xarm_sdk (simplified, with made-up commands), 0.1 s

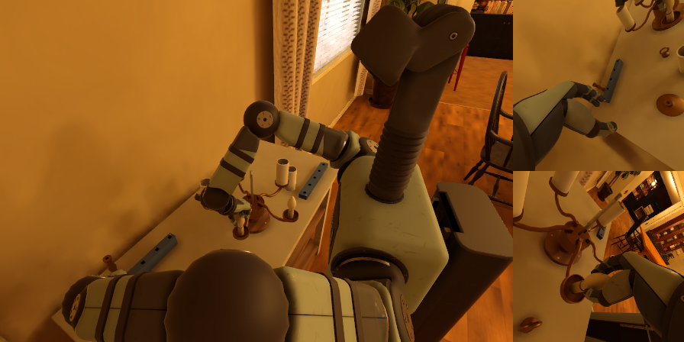R 419 -150 962, -1 -1 -100, -49 -87 1, 24, tips 13 20 104, 20 57 105, 5 58 105, -8 36 47. L 524 241 1089, -1 1 -100, -71 71 1, 42, tips 13 -12 104, 20 -66 106, 5 -67 106, -8 -34 55. Base. Camera 177 440 1642, 23 -77 -60, -96 -27 -2
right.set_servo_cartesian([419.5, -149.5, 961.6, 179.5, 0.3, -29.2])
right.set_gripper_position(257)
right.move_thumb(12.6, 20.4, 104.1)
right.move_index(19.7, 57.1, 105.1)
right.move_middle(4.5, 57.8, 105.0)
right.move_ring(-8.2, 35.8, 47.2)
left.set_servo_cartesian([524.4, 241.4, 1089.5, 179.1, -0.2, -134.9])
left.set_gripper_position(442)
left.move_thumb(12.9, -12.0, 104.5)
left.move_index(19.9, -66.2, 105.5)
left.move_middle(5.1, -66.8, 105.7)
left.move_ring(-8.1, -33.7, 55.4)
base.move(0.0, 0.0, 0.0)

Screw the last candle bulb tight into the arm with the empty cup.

right.set_servo_cartesian([418.5, -149.6, 961.1, 179.4, 0.3, -56.7])
right.set_gripper_position(104)
right.move_thumb(13.6, 33.4, 101.1)
right.move_index(18.6, 50.0, 103.1)
right.move_middle(4.6, 50.8, 103.0)
right.move_ring(-8.1, 35.1, 47.9)
left.set_servo_cartesian([524.2, 241.1, 1089.6, 179.1, -0.2, -134.9])
left.set_gripper_position(443)
left.move_thumb(12.7, -12.2, 104.5)
left.move_index(19.9, -66.4, 105.5)
left.move_middle(5.2, -66.8, 105.7)
left.move_ring(-8.1, -33.7, 55.5)
base.move(0.0, -0.1, 0.0)
